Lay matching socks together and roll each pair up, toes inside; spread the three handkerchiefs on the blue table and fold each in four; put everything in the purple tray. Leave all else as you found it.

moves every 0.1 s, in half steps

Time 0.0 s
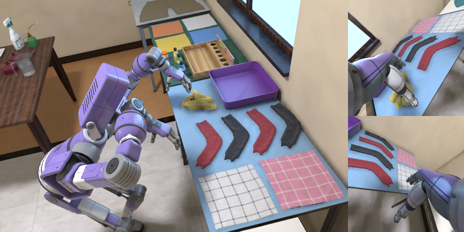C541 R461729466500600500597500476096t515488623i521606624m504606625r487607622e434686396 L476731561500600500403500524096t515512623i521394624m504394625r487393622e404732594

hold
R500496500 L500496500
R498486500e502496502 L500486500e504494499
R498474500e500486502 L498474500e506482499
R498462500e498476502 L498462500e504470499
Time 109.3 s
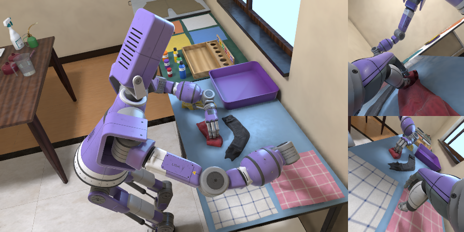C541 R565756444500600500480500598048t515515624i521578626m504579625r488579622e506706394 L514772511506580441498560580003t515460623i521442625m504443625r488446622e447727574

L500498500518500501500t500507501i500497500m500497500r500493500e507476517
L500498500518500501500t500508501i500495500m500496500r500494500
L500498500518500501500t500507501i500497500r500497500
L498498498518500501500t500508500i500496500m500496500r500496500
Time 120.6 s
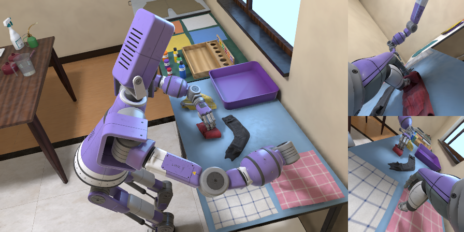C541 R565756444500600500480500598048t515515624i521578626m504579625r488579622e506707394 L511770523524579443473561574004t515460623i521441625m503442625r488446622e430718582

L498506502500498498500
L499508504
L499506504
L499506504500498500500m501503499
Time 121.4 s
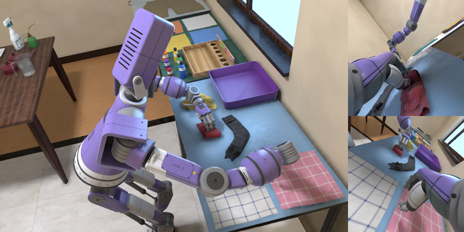C541 R565756444500600500480500598048t515515624i521578626m504579625r488579622e506707394 L510771524525580445472560575004t515460623i521441625m504441625r488446622e429719581

L500498500513500506500
L500498500515500505500t501496499i500504499m500502499r500499500
L500498500517500505500t500503501i500500499m500499500r500494500
L500498500515500505500t500508501i500497500m500497500r500493499
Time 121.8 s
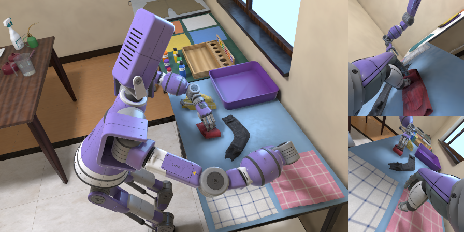C541 R565756444500600500480500598048t515515624i521578626m504579625r488579622e506707394 L510771525521586455469550581006t515462623i521441625m504441625r488443622e431713584

L500498500516500507500t500507501r500493500
L500498500518500507500t500510501i500494501m500495500r500493500
L500498500517500505500t500504501i500497501m500497500r500496500
L498498500515500505500t500505500i500496500m500495500r500495500
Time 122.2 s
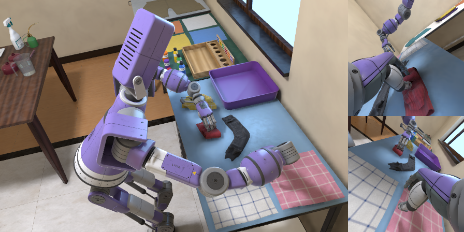C541 R565756444500600500479500598048t515515624i521578626m504579625r488579622e506707394 L510771525517592465467539586020t515471625i521436626m504436625r488436622e433708587

L498498502515500505500t500501500i500499500m500498500r500498500
L498498502516500507500t500504500i500496500m500496500r500495500
L500498502518500507500t500502500i500498500m500498500r500498500
L500498502517500505500t500505500i500495500m500496500r500495500
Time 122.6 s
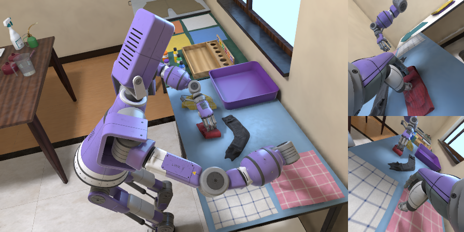C541 R565756444500600500480500598048t515515624i521578626m504579625r488579622e506707394 L510771526513596476466527590026t515474624i521433626m504432625r488432622e436703589

L498498502515500505500t500501500i500499500m500499500r500499500
L498498502515500505500t500505500i500495500m500496500r500496500
L500496500515500505500t500502500i500498500m500498500r500499500
L500490498515500505500t500505500i500495500m500494500r500495500
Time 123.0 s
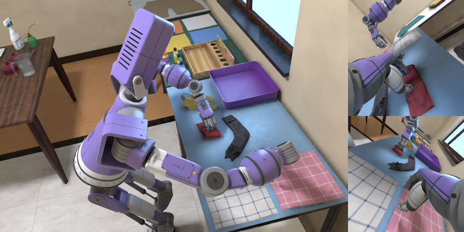C541 R565756444500600500479500598048t515515624i521578626m504579625r488579622e506707394 L509771527510599486465517592034t515477624i521429626m504429625r487429622e439701589

L502482498515500505500t500501500i500499500m500498500r500498500
L501470496513500506500t500506500i500495500m500495500r500494500
L503460493513500506500e515482503
L503466491513500506500
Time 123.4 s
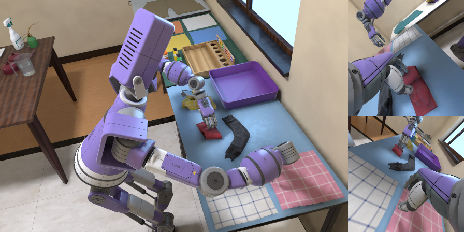C541 R565756444500600500479500598048t515515624i521578626m504579625r488579622e506707394 L509765526505600496464506593043t514482624i521424626m504424625r487423622e441698590

L504480489515500505500
L505488483515502505500
L507490482515500505500
L507494481515500505500
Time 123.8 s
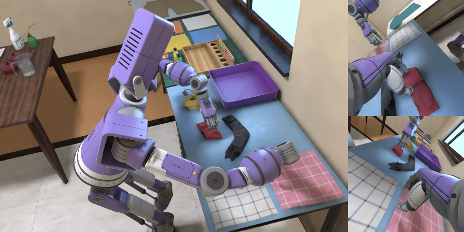C541 R565756444500600500479500598048t515515624i521578626m504579625r488579622e506707394 L510762523501600508464493593046t514484624i521423626m504423625r487422622e445702588

L508496478515500505500
L507496482511500504500
L506498489509500503500
L501498494
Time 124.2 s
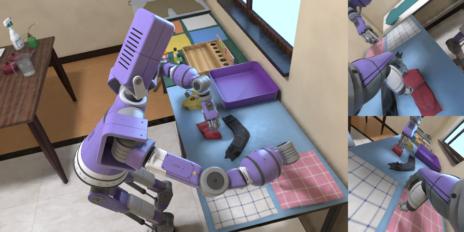C541 R565756444500600500479500598048t515515624i521578626m504579625r488579622e506707394 L512761521498599516465485592046t514484624i521423626m504423625r487422622e451707585

L500500498
L500500500
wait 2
L503502493500502500500
L504504489502506502500t501499500
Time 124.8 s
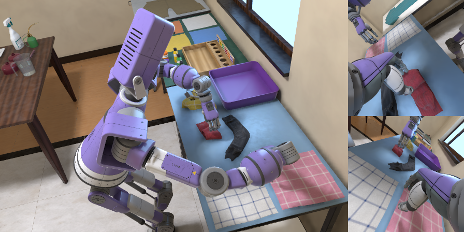C541 R565756444500600500479500598048t515515624i521578626m504579625r488579622e506707394 L512761520498599516465485592046t514484624i521423626m504423625r487422622e452708584

L509508480504512501500
L514512475506518501500i500501500r500501500
L514516473509520503500
L512518476509520503500m500501500
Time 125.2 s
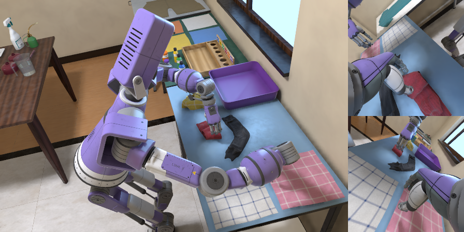C541 R565756444500600500480500598048t515515624i521578626m504579625r488579622e506707394 L514763516499598520476480595045t515483624i521424626m504423625r487423622e458714580

L509520480509520503500
L507522484508522501500t500499500i500501500r500501500
L504524489506518501500m500501500
L501526496504510501500t500498500i500502500m500502500r500502500
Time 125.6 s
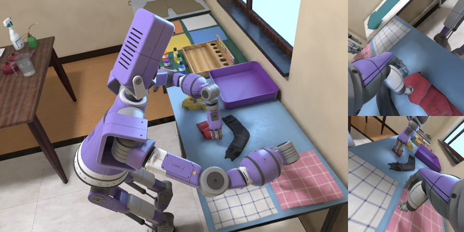C541 R565756444500600500479500598048t515515624i521578626m504579625r488579622e506707394 L516768513501597526490475596043t515482624i521424626m504424625r487424622e464718575

L500528500t500496499i500503499
L498530502498502500500t500498500i500502500m500502500r500502500
L499524504490502500500t500498500i500502500r500506500
L501514506483500497500t500494499i500504499m500502499r500507500
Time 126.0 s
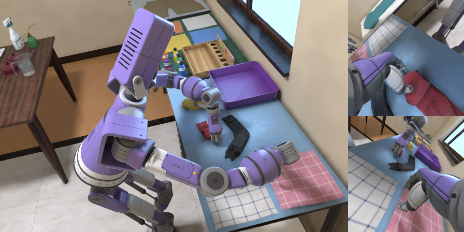C541 R565756444500600500479500598048t515515624i521578626m504579625r488579622e506707394 L516773513501597524492477597038t515480624i521427625m504426625r488426622e462720574

L501508506483498497500t500499500i500501500m500501500r500503500
L501504504486500499500t500496500i500502500m500502500r500503500
Lt500494499i500503500m500502500r500502500
Lm500503499r500503500
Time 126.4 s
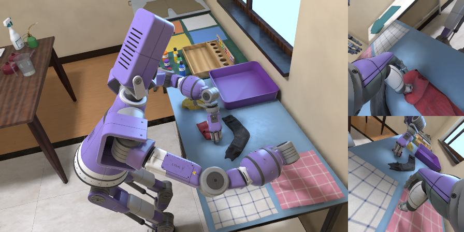C541 R565756444500600500480500598048t515515624i521578626m504579625r488579622e506707394 L516774513502599514492486599032t516476624i521430625m504428625r488432622e459719576

Lt500496500m500502500r500503500
Lt500499500
Lt500501500r500502500
Lt500501500m500501500r500502500
hold
Lt500501501i500499501
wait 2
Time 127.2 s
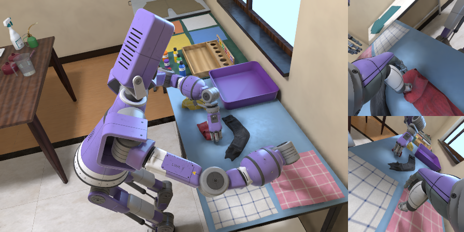C541 R565756444500600500480500598048t515515624i521578626m504579625r488579622e506707394 L516774513502599514492486599028t515475624i521431625m504431625r488436622e459719576

L498502502i500501500
L498504502502500502500r500499500
L499504504504500501500r500496500
Lt500499500i500501500m500502500
L499502504504500499500t500496499i500503499m500501500r500502500
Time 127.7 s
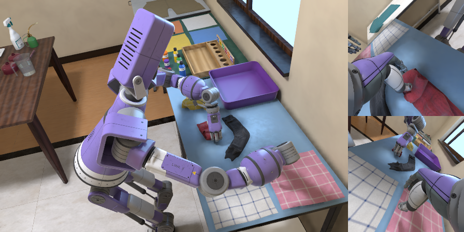C541 R565756444500600500480500598048t515515624i521578626m504579625r488579622e506707394 L516775514502599516492484598028t515474624i521432626m504431625r487433622e459719576

L499502506504500501500t500492499i500506499m500502500
L499502506504500501500t501489497i500507498m500502499r500505500
L499502504t501491498
L499502504502500500500t501492498i500505499m500503499r500502500
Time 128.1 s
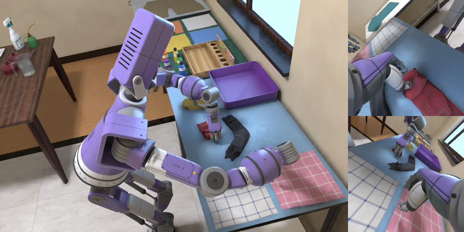C541 R565756444500600500479500598048t515515624i521578626m504579625r488579622e506707394 L515775515502598519492481598017t515467623i521437624m504434624r487437622e460719576

L499502506502500500500
L499502506
L499500506r500501500
L499500508502500500500t501495499i499504499m500502500r500502500
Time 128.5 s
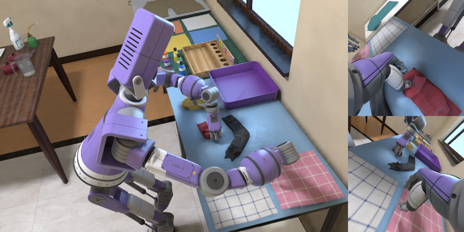C541 R565756444500600500480500598048t515515624i521578626m504579625r488579622e506707394 L515774516502598520492481598014t515465622i521438624m504435624r487438622e459718577

L499500508
hold
Lt500494499i500504499
Li500505499m500502500r500501500
hold
Lt501494498r500502500
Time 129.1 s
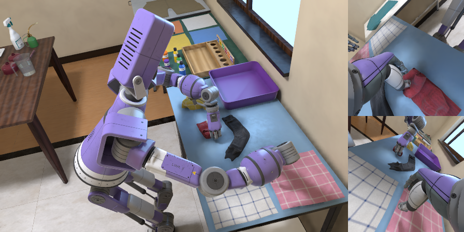C541 R565756444500600500480500598048t515515624i521578626m504579625r488579622e506707394 L515774517502598521492480598012t515465623i521439625m504437625r487440622e459718577

Lt501493498i500506499m500503500
hold
hold
Lt501492498i500506498r500502500
Lm500502499
hold
Li499506498m500503499
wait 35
L496498503496498501500
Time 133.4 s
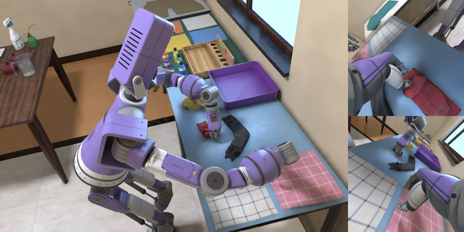C541 R565756444500600500480500598048t515515624i521578626m504579625r488579622e506707394 L515774517502598520492480598010t516465623i521440625m504439625r487443622e459718577

L494494503492498501500
L492488503486496499500
L491484504481496497500i500507498
L489480506477494498500
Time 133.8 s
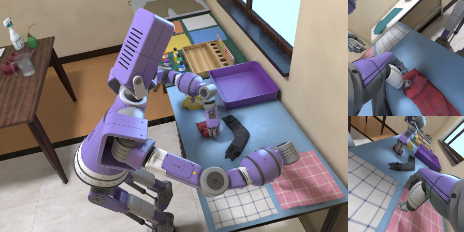C541 R565756444500600500479500598048t515515624i521578626m504579625r488579622e506707394 L513772517502599510489490599009t516464623i521440625m504439625r487443622e455716580

L487478506475494498500
L487480508475494498500
L489480508475494496500r500501500
L492480514473492495500
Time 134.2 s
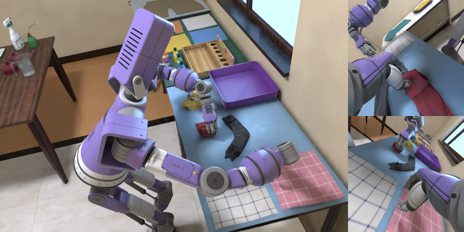C541 R565756444500600500480500598048t515515624i521578626m504579625r488579622e506707394 L511768518504600494485506599009t516464623i521440625m504440625r487444622e448710584

L493480518473492495500
L494484521473492497500
L494488523473492497500
L492494526473490495500
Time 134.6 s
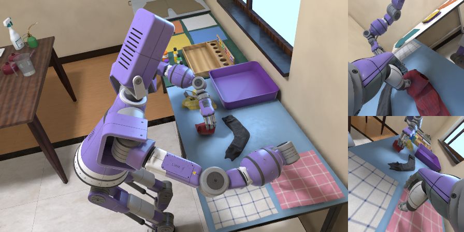C541 R565756444500600500480500598048t515515624i521578626m504579625r488579622e506707394 L510764522509596473479528594009t516464623i521440625m504440625r487444622e441705588

L492498526475490494500
L490502526477490494500
L490502526477492494500
L488504526477492494500e474500501
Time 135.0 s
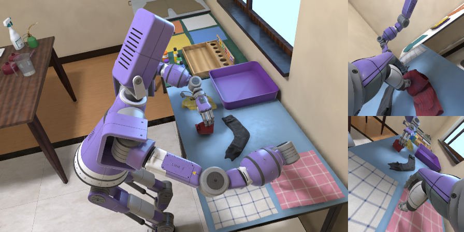C541 R565756444500600500480500598048t515515624i521578626m504579625r488579622e506707394 L508764527516589458475545586009t516464623i521440625m504440625r487444622e435703589

L490504526479492494500e471514495
L492508524483492495500e470522491
L491512520487492496500e472526489
L493516518491494497500e476528488
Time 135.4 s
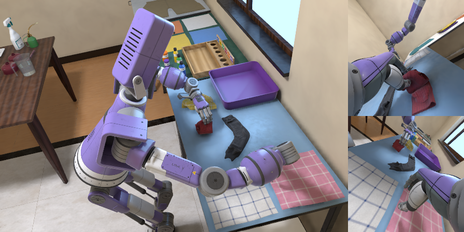C541 R565756444500600500480500598048t515515624i521578626m504579625r488579622e506706394 L507765531521583449472555579009t515464623i521440625m504440625r487444622e429706587

L493520516491494497500e477532486
L494516511493496497500e485528486
L495512507496498499500e488522488
Le493512493
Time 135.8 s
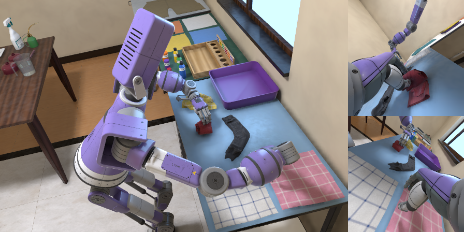C541 R565756444500600500480500598048t515515624i521578626m504579625r488579622e506707394 L506768533524581446471559576009t515463623i521440625m504440625r487444622e425712585

hold
hold
hold
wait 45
L500504502
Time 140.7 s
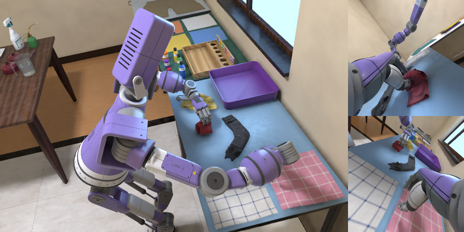C541 R565756444500600500480500598048t515515624i521578626m504579625r488579622e506707394 L506768533524581446471558576009t515463623i521440625m504440625r487444622e425712584

L503506504e496516491
L503506506498500498500e494522487
L501506506e494520489
L499508504
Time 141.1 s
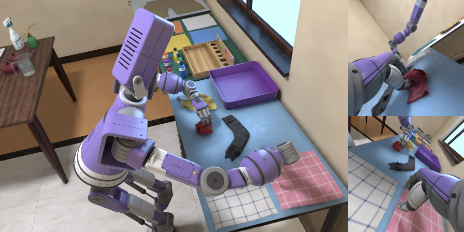C541 R565756444500600500479500598048t515515624i521578626m504579625r488579622e506707394 L506769534524580446471559575009t515463623i521440625m504440625r487444622e424716582

L501508504
L503508506
L503506504
L500504502
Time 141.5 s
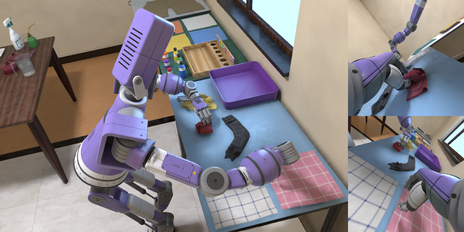C541 R565756444500600500480500598048t515515624i521578626m504579625r488579622e506707394 L506771535524580446471559575009t515463623i521440625m504440625r487444622e424717582

L500502502504498501500
L500500502509498503500
L500498500511500504500
L500498500513500504500t500495499i500505499m500501500r500499500
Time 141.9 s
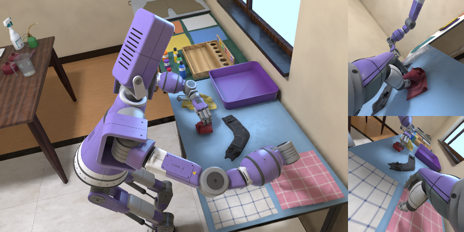C541 R565756444500600500480500598048t515515624i521578626m504579625r488579622e506707394 L506771535523584451470554578009t515463623i521440625m504440625r487444622e425715583

L498498500515500505500t500502500i500499500m500498500r500494500
L498498500515500505500t500507501i500496500m500496500r500492499
L500498500513500506500t500506501i500497500m500497500
L500498500513500506500t500509501i500493500m500494501r500492500
